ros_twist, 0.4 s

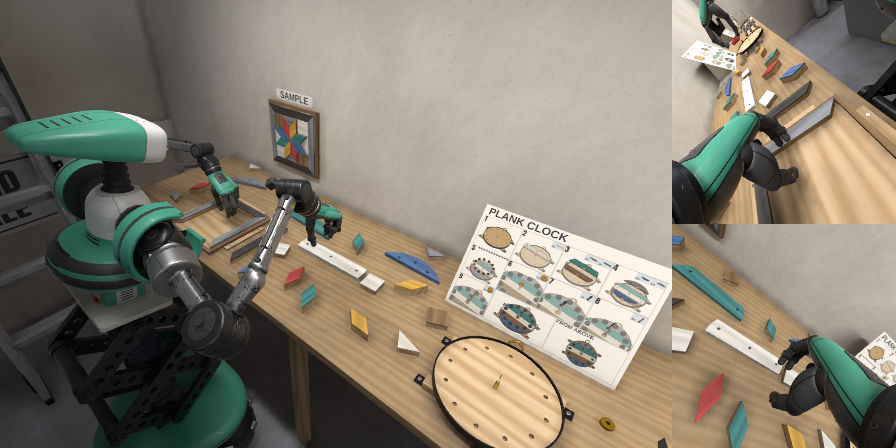R 400 -425 182, -1 -1 -100, 100 -1 -1, 43, tips 15 18 124, 24 76 125, 7 76 125, -10 40 66, -21 39 59. L 389 31 79, 0 0 -100, 0 100 0, 41, tips 15 -19 125, 24 -75 126, 7 -75 126, -10 -40 66, -22 -40 59. Base. Camera -170 -952 764, 63 53 -57, 65 -76 2

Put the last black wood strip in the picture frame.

right_twist: {linear: {x: 0.000, y: 0.000, z: 0.001}, angular: {x: 0.00, y: 0.00, z: 0.00}}
right_gripper: {position: 0.043}
right_thumb: {thumb_x: 0.000, thumb_y: 0.000, thumb_z: 0.000}
right_index: {index_x: 0.000, index_y: 0.000, index_z: 0.000}
right_middle: {middle_x: 0.000, middle_y: 0.000, middle_z: 0.000}
right_ring: {ring_x: 0.000, ring_y: 0.000, ring_z: 0.000}
right_little: {little_x: 0.000, little_y: 0.000, little_z: 0.000}
left_twist: {linear: {x: 0.004, y: -0.257, z: -0.040}, angular: {x: 0.02, y: 0.00, z: -0.03}}
left_gripper: {position: 0.042}
left_thumb: {thumb_x: 0.000, thumb_y: 0.000, thumb_z: 0.000}
left_index: {index_x: 0.000, index_y: 0.000, index_z: 0.000}
left_middle: {middle_x: 0.000, middle_y: 0.000, middle_z: 0.000}
left_ring: {ring_x: 0.000, ring_y: 0.000, ring_z: 0.000}
left_little: {little_x: 0.000, little_y: 0.000, little_z: 0.000}
cmd_vel: {linear: {x: 0.000, y: 0.000}, angular: {z: 0.000}}
